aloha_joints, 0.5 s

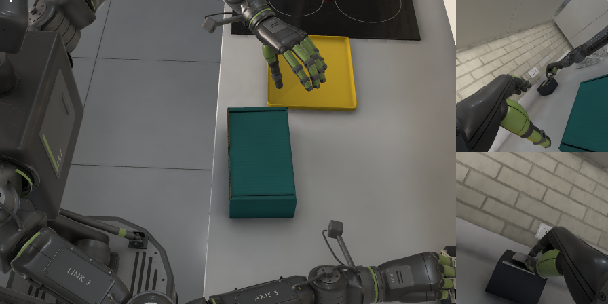R joints 76 30 -76 51 -35 -10 124, 814 -228 101, 78 26 -57, 61 -6 79, 0, tips 16 43 123, 16 53 125, 6 45 63, -10 43 56, -22 41 51. L joints 113 61 -113 105 -27 12 126, 550 136 167, 40 -51 -76, -47 60 -65, 96, tips 15 12 123, 21 -106 124, 4 -106 125, -13 -107 122, -28 -104 103. Torso joints 332. Base. Camera 450 -659 1023, -2 58 -81, 100 5 0
[1.975, 1.058, -1.966, 1.834, -0.474, 0.214, 2.192, 1.00, 0.015, 0.012, 0.123, 0.021, -0.106, 0.124, 0.004, -0.106, 0.125, -0.013, -0.107, 0.122, -0.028, -0.104, 0.103, 1.331, 0.531, -1.334, 0.884, -0.613, -0.179, 2.161, 0.00, 0.016, 0.043, 0.123, 0.016, 0.053, 0.125, 0.006, 0.045, 0.063, -0.010, 0.043, 0.056, -0.022, 0.041, 0.051, 0.332, 0.000, 0.000, 0.000]

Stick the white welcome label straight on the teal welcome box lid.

[1.972, 1.059, -1.963, 1.836, -0.479, 0.213, 2.195, 1.00, 0.016, 0.012, 0.123, 0.021, -0.105, 0.124, 0.004, -0.106, 0.125, -0.013, -0.107, 0.122, -0.028, -0.104, 0.102, 1.585, 0.559, -1.649, 0.959, -0.285, -0.244, 2.114, 0.00, 0.016, 0.044, 0.123, 0.018, 0.048, 0.123, 0.006, 0.045, 0.064, -0.010, 0.042, 0.057, -0.022, 0.041, 0.052, 0.332, 0.000, 0.000, 0.000]
